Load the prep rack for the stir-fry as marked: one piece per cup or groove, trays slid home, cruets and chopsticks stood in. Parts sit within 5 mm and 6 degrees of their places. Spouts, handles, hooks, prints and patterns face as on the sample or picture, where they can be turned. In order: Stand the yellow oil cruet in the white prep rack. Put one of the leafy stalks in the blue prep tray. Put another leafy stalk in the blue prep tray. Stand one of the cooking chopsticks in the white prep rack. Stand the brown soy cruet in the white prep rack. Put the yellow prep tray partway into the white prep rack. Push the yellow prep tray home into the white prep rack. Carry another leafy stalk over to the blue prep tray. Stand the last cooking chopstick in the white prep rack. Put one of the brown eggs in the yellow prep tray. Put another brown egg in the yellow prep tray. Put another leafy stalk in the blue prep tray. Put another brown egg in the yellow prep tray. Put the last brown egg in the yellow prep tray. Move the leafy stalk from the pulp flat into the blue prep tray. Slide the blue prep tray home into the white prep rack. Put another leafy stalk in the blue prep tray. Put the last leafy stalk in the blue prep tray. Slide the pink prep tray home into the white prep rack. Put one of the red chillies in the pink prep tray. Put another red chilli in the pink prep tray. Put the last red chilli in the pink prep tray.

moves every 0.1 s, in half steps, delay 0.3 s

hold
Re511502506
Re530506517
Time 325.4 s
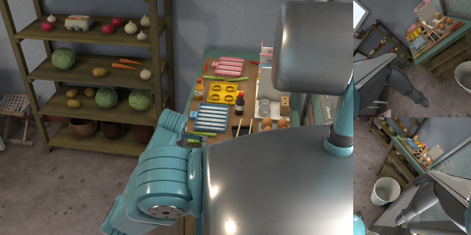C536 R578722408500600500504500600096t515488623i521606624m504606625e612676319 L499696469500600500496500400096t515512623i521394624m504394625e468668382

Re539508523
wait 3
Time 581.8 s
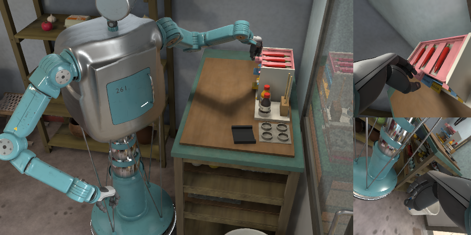C536 R425785488500600500570500572019t515530624i524564625m506564626e352701487 L587704652512598513437518424022t515472624i524435626m506435626e508690663

L438588475501528494500e371506475
L442592473502526496500e387502465
L446592472502524496500e400500460
L450588476502522496500e416498459
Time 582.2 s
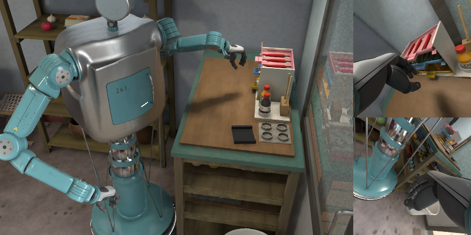C536 R425785488500600500570500572019t515530624i524564625m506564626e352701487 L568717649522597514418526449022t515472624i524435626m506435626e475695663

L458572481500518496500e437496465
L471548486500514496500e458494477
L485524493
L496508498
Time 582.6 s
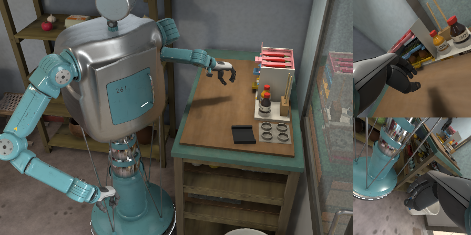C536 R425785488500600500570500572019t515530624i524564625m506564626e352701487 L557737643527595512411530465022t515472624i524435626m506435626e453695655

hold
hold
hold
hold
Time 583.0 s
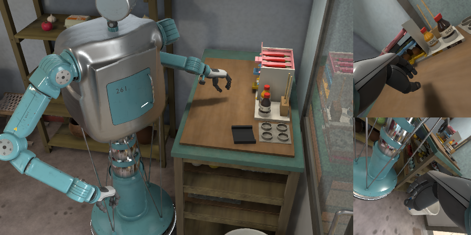C536 R425785488500600500570500572019t515530624i524564625m506564626e352701487 L553743641530595510410531470022t515472624i524435626m506435626e447694651

hold
hold
hold
hold
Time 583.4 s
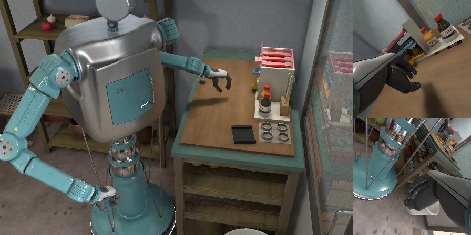C536 R425785488500600500570500572019t515530624i524564625m506564626e352701487 L553743641530595510410531470022t515472624i524435626m506435626e447694652

hold
hold
hold
hold
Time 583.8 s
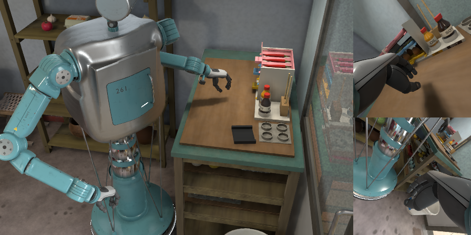C536 R425785488500600500570500572019t515530624i524564625m506564626e352701487 L553743641530595510410531470022t515472624i524435626m506435626e447694652

done
